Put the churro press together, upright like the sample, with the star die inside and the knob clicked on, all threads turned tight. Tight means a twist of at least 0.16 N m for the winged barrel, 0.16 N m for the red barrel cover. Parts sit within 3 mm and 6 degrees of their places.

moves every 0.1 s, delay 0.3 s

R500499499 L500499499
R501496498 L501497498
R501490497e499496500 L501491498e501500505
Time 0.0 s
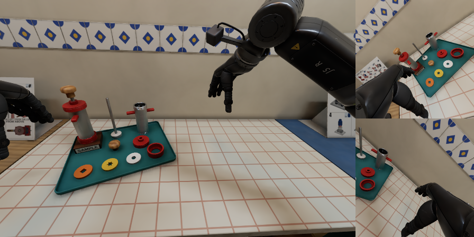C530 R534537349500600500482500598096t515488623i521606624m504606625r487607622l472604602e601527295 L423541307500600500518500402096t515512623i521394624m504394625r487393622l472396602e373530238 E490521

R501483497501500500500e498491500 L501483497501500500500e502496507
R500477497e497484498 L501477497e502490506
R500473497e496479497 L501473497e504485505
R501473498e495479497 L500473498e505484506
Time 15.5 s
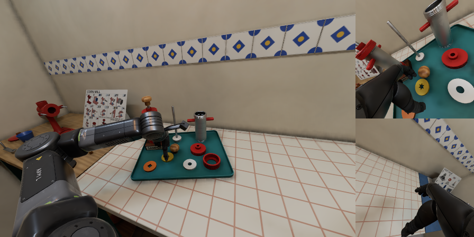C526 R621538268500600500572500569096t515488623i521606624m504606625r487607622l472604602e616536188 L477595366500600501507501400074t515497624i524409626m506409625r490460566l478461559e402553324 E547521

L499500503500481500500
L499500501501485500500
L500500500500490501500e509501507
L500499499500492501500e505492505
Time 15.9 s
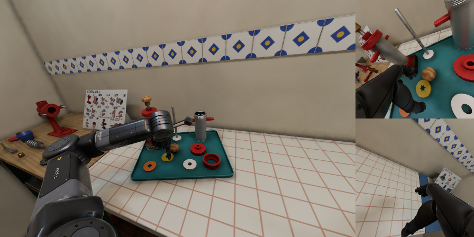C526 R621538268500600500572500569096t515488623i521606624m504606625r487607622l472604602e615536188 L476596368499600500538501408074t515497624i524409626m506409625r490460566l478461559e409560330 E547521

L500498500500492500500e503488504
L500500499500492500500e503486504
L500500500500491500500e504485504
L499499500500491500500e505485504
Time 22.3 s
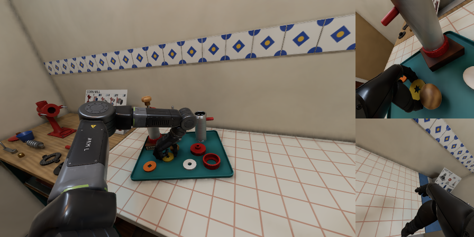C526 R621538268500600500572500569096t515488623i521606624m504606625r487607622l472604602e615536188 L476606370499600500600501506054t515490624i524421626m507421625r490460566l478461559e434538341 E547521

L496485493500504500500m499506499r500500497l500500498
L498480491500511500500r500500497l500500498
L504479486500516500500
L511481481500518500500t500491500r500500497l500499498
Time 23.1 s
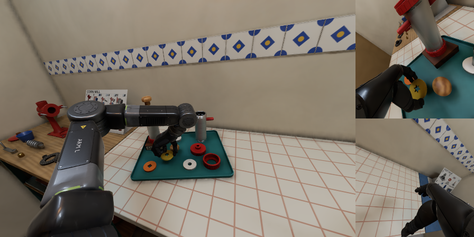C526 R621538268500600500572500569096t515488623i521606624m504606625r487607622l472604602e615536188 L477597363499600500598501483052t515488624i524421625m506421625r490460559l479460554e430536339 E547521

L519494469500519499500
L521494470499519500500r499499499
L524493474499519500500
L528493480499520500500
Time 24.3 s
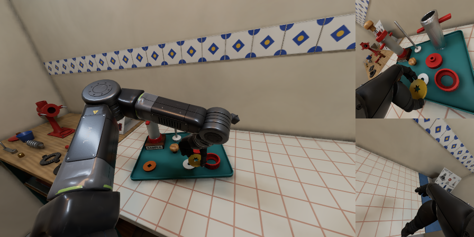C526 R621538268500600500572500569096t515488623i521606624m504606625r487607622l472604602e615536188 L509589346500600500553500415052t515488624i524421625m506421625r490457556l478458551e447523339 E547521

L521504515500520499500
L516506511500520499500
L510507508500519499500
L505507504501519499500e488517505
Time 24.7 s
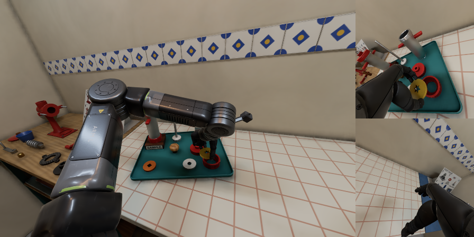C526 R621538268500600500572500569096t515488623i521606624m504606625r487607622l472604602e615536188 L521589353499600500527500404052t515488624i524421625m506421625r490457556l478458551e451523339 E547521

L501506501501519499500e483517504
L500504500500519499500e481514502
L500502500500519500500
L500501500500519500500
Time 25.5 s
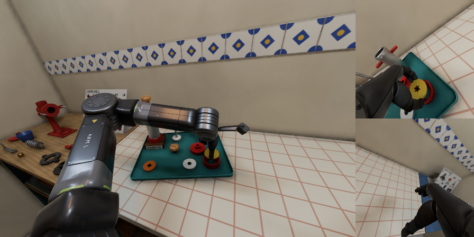C526 R621538268500600500572500569096t515488623i521606624m504606625r487607622l472604602e615536188 L525593357500600500472500404052t515488624i524421625m506421625r490457556l478458551e441533341 E547521

L500499499500504500500
hold
hold
L499499499500500500500
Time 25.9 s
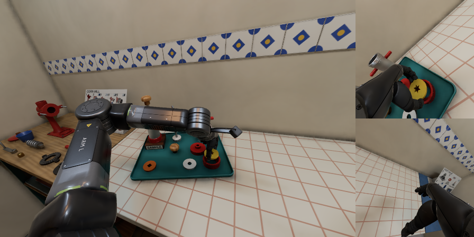C526 R621538268500600500572500569096t515488623i521606624m504606625r487607622l472604602e615536188 L525594356500600500456500410052t514488624i524421625m507421625r490457556l478458551e435536341 E547521

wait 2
L500503499t502490499
L500506500
L500509500
L499509500
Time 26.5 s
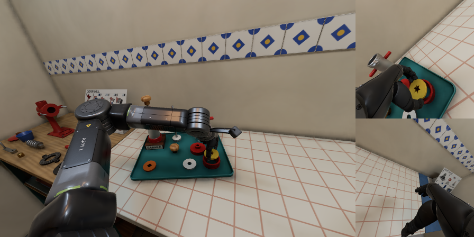C526 R621538268500600500572500569096t515488623i521606624m504606625r487607622l472604602e615536188 L525594357500600500455500411052t514488624i524421625m507421625r490457556l478458551e434536341 E547521

L499508499
L499506499
L500503499
hold
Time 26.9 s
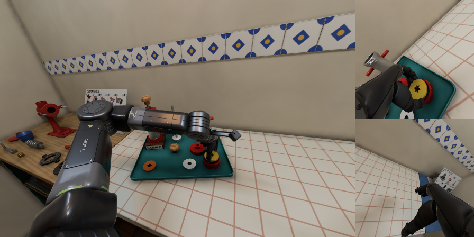C526 R621538268500600500572500569096t515488623i521606624m504606625r487607622l472604602e615536188 L525597357500600500455500411052t515488624i524421625m507421625r490457556l478458551e435537341 E547521

hold
hold
L499499499500499500500t500495500i499502500m500502500
L499499499500498500500t500501500i500501500m500501500
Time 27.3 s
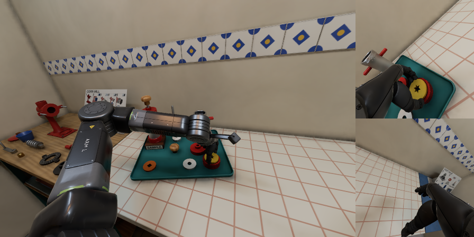C526 R621538268500600500572500569096t515488623i521606624m504606625r487607622l472604602e615536188 L525599357500600500455500411052t515488624i524421625m507421625r490457556l478458551e435538341 E547521

L500499499500498500500i500499500m500499500e503496500
L500499499500498500500t500501500i500498500m500498500e503496500
L500499499500498500500t500501500i500497500m500497500e503497500
L499498499500498500500t500502500i500497500m500497500
L499492499500498500500t500507500i500491500m500490500r500501504l500501501
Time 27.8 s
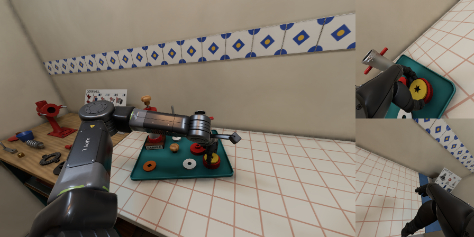C526 R621538268500600500572500569096t515488623i521606624m504606625r487607622l472604602e615536188 L525599357500600500457500410054t515490624i524421625m507421625r490457556l478458551e436538341 E547521

L500485499t500506500l501502505
L500483499m499493500r500502507l500501504
L500485499m499498500r500500504l500501503
L499491499i500499500r500499503l500500502
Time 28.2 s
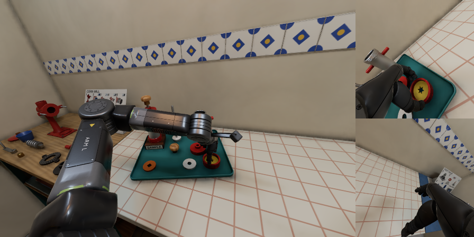C526 R621538268500600500572500569096t515488623i521606624m504606625r487607622l472604602e615536188 L525598357500600500460500408066t515494624i524414625m507414625r490458558l478459552e436537341 E547521

Lr500500502
Ll501500502
hold
Lr500501501l500500502
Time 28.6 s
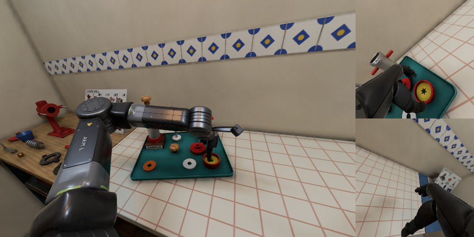C526 R621538268500600500572500569096t515488623i521606624m504606625r487607622l472604602e615536188 L525593357500600500460500408072t515497624i524410625m506410625r490458563l478460557e436535341 E547521

L500493499t500504500i500496500m500496500r500501501
L500483500500499500500r500501501
L500469502500497500500t500503500r500500501
L499458506500496500500r500500501l501501501e501484495
L498452513500495500500e502481494
L497450523500493500500
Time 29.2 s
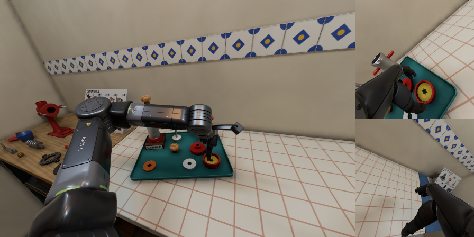C526 R621538268500600500572500569096t515488623i521606624m504606625r487607622l472604602e615536188 L525590357500600500460500408078t515500624i524407625m506407625r490460565l478460559e436534340 E547521

L496455534500492500500
L495463542501492500500
L495470549501491500500
L494477552500491500500e516491500
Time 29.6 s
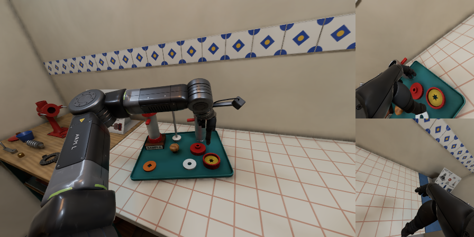C526 R621538268500600500572500569096t515488623i521606624m504606625r487607622l472604602e615536188 L524572363500600499467499405080t515501624i524406625m506406625r490460566l479461560e436528339 E547521

L494482552500491500500
L494487551501491500500
L495495543502492500500
L496504529502493500500
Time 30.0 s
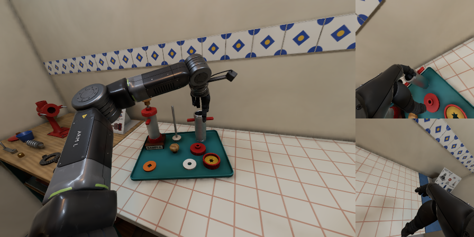C526 R621538268500600500572500569096t515488623i521606624m504606625r487607622l472604602e615536188 L522560382500600499479499402080t515501624i524406625m506406625r490460566l479461560e441525338 E547521

L498508515501494500500
L499507506501495500500
L500503501501497500500
L500502498
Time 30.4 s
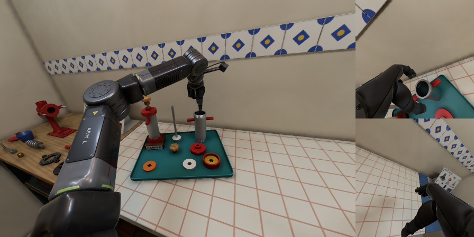C526 R621538268500600500572500569096t515488623i521606624m504606625r487607622l472604602e615536188 L520557400500600499491499400080t515501624i524406625m506406625r490460566l479461560e448524339 E547521

hold
hold
hold
L500505498
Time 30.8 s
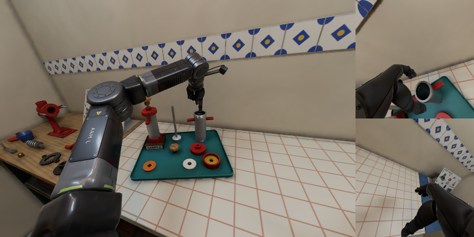C526 R621538268500600500572500569096t515488623i521606624m504606625r487607622l472604602e615536188 L520560402500600500495500400080t515501624i524406625m506406625r490460566l479461560e449525340 E547521

L500512498
L500517498
L500518499e497504501
L499515499
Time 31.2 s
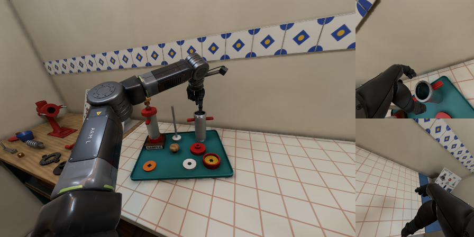C526 R621538268500600500572500569096t515488623i521606624m504606625r487607622l472604602e615536188 L520561402500600500495500400080t515501624i524406625m506406625r490460566l479461560e449525340 E547521

L499510498
L499505498
hold
L500499499
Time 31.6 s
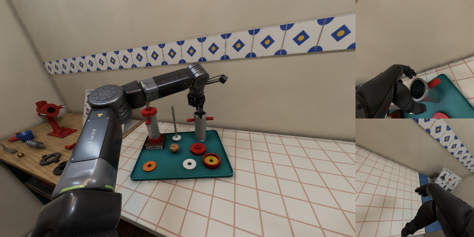C526 R621538268500600500572500570096t515488623i521606624m504606625r487607622l472604602e615536188 L520568402500600500495500400080t515501624i524406625m506406625r490460566l479461560e448527341 E547521

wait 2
Lt500494500i500506500m500505500
hold
Lt500494500i500506500m500505500
Lt500495500i500506500m500505500
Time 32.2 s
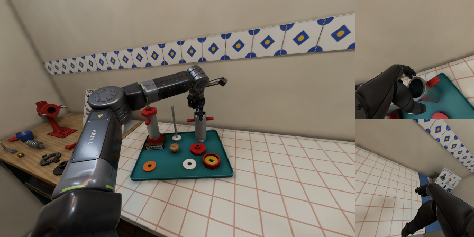C526 R621538268500600500572500569096t515488623i521606624m504606625r487607622l472604602e615536188 L520570401500600500495500400080t515501624i524406625m506406625r490460566l479461560e448528341 E547521

Lt500495500i500506500m500505500
Lt500495500i500506500m500505500
Lt500495500i500501500m500505500
Lt500500501m500505500
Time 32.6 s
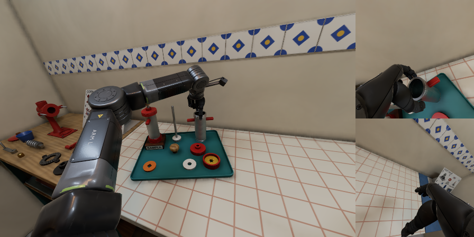C526 R621538268500600500572500569096t515488623i521606624m504606625r487607622l472604602e615536188 L520570401500600500495500400067t515494624i524413625m506412625r490460566l479461560e448528341 E547521

Lt500493500i499504500m500503500
Lt501476497i499512499m500510498r500500498l500500498
Lt503460491i498519498m500517496r500500497
Lt504458489i498522497m500520495l501500497
L500493498t504457488i498524496m500522494r500500497l501499497
L500484498r500500497
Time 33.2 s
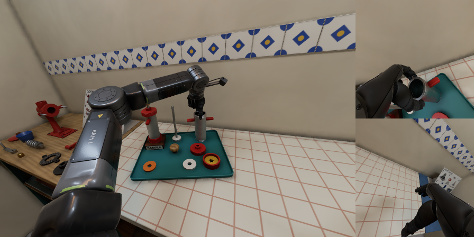C526 R621538268500600500572500569096t515488623i521606624m504606625r487607622l472604602e615536188 L520570401500600500495500400059t515490625i524417625m506417625r490460566l479461559e448528341 E547521

L501475490501499500500r500500497l500500498
L502470476500497500500r500500497l500500498
L502472461499494500500
L503479453498491500500r500499497l500499498e500484492
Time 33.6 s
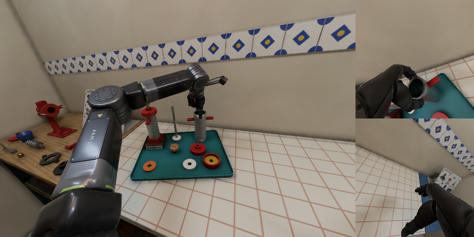C526 R621538268500600500572500569096t515488623i521606624m504606625r487607622l472604602e615536188 L520568401500600500495500400057t515489625i524417625m506417625r490460562l479460556e448527340 E547521

L503486449497488500500e502484492
L503490448497486500500e506485493
L503493449496484500500r499499498l500499498e509486494
L502498451496482500500e511488495
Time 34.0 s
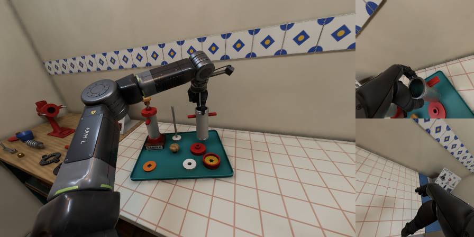C526 R621538268500600500572500569096t515488623i521606624m504606625r487607622l472604602e615536188 L521558388500600499503499400057t515488625i524417625m507417625r490460559l479460554e447522338 E547521

L501503460496482500500e512491496
L499508473496483499500r500498499l500499499
L498509485496483499500
L498507495496485499500
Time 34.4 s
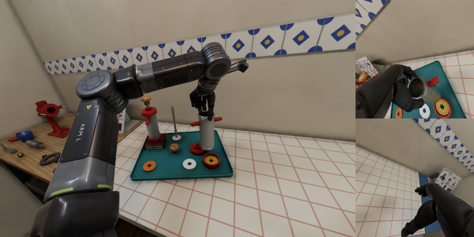C526 R621538268500600500572500570096t515488623i521606624m504606625r487607622l472604602e615536188 L523556368502600495525494403057t515488625i524417625m507417625r490459556l478459551e450517336 E547521

L498505499497488499500
L498503500498491499500
L498500500498494499500
hold
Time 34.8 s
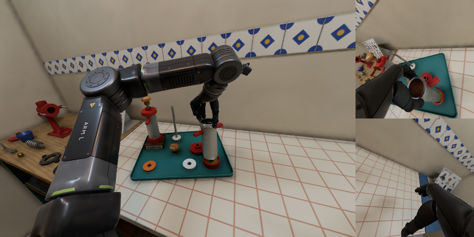C526 R621538268500600500572500569096t515488623i521606624m504606625r487607622l472604602e615536188 L522560360505599491547489412057t515488625i524417625m507417625r490457556l478458550e453516335 E547521

L499498499500499500500
hold
hold
hold
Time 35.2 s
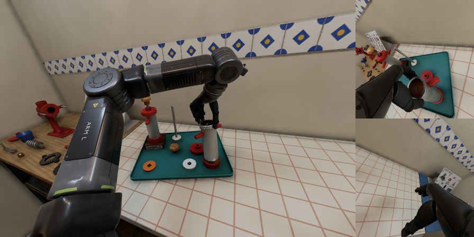C526 R621538268500600500572500569096t515488623i521606624m504606625r487607622l472604602e615536188 L522561360507599488554486417057t515488625i524417625m507417625r490457556l478458550e454516336 E547521

hold
L499498499
hold
hold
L499501498500500499500
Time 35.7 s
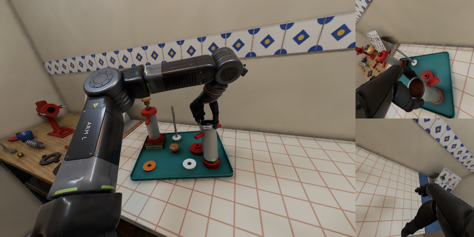C526 R621538268500600500572500569096t515488623i521606624m504606625r487607622l472604602e615536188 L522561360507599489555487417057t515488625i524417625m507417625r490457556l478458550e454516336 E547521

L499503498
L499503498499500499500
L500502499t505458488
L499500500
L498499501
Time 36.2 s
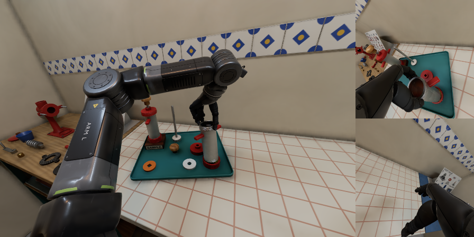C526 R621538268500600500572500569096t515488623i521606624m504606625r487607622l472604602e615536188 L522562360508599489555486417057t515488625i524417625m507417625r490457556l478458550e453517336 E547521

L498498500501500500500
L499498499501500501500
L501498497503500502500
L502498495504500502500
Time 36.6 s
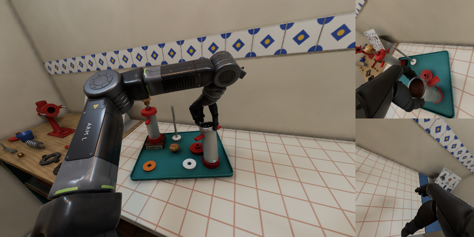C526 R621538268500600500572500569096t515488623i521606624m504606625r487607622l472604602e615536188 L521563360508599488555485417057t516489625i524417625m507417625r490457556l478458550e453518336 E547521

L503499493505500503500
L504498492505500503500
L504499493504500503500e510493496
L503500493504500503500
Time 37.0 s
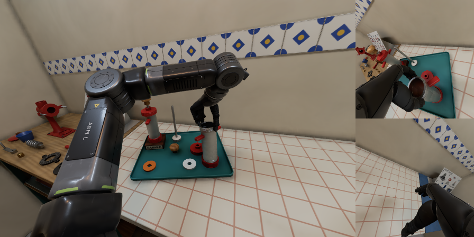C526 R621538268500600500572500569096t515488623i521606624m504606625r487607622l472604602e615536188 L522564360506600492555491417057t517489625i524417625m506417625r490457556l478458550e454517336 E547521

L501501495503500502500
L501502497502500501500
L500505499t502458488m499521495
L500507499
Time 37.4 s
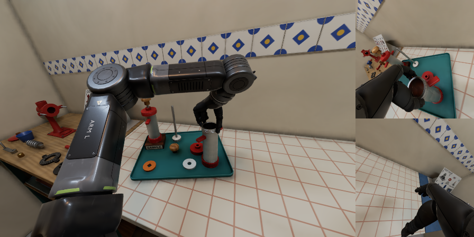C526 R621538268500600500572500569096t515488623i521606624m504606625r487607622l472604602e615536188 L523563357501600499555498417057t517489625i524417625m506417625r490457556l478458550e458514335 E547521

hold
hold
hold
L500501500499500502500
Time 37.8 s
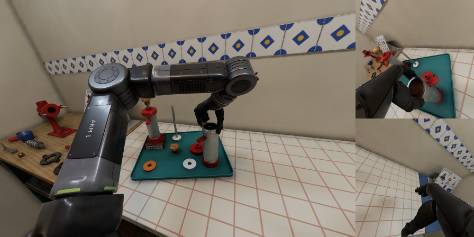C526 R621538268500600500572500569096t515488623i521606624m504606625r487607622l472604602e615536189 L524564357501600500555500417056t516488625i524417625m506417625r490457556l478458550e459514335 E547521

L501495501
L499493504497500500500
L495492506495500497500
L492492507494500495500
L492494507494500495500
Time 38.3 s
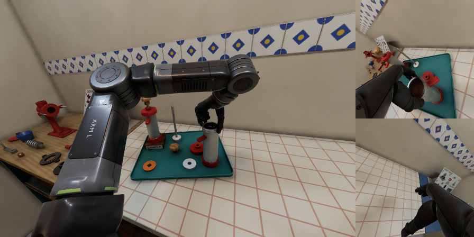C526 R621538268500600500572501569096t515488623i521606624m504606625r487607622l472604602e615536188 L524563357499600499555500417057t516489625i524417625m506417625r490457556l478458550e460514334 E547521

L495496506495500496500
L497497505496500498500
L498498502
Lt502458488
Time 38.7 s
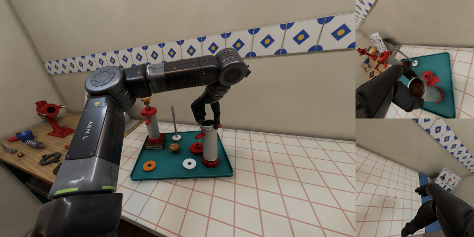C526 R620538268500600500572500569096t515488623i521606624m504606625r487607622l472604602e615536188 L522561360505599490555489417057t516489625i524417625m506417625r490457556l478458550e456515335 E547521

hold
hold
L499497499500500499500
hold
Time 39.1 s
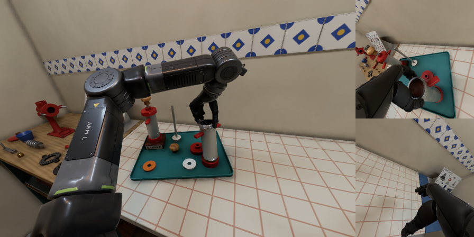C526 R621538268500600500572500569096t515488623i521606624m504606625r487607622l472604602e615536188 L521561361506599488555486417057t515488625i524417625m506417625r490457556l478458550e454516336 E547521

L500498499
L499500499
L498502500
L498504500501500499500
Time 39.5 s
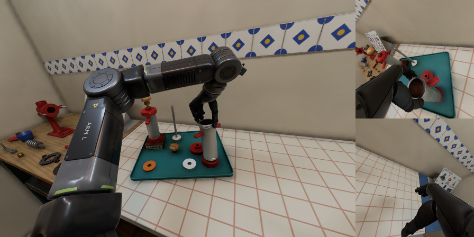C526 R621538268500600500572500569096t515488623i521606624m504606625r487607622l472604602e615536188 L521561361507599488555486417057t515488625i524417625m506417625r490457556l478458550e454517336 E547521

L499503500
L499501499
L498499500
L498499501
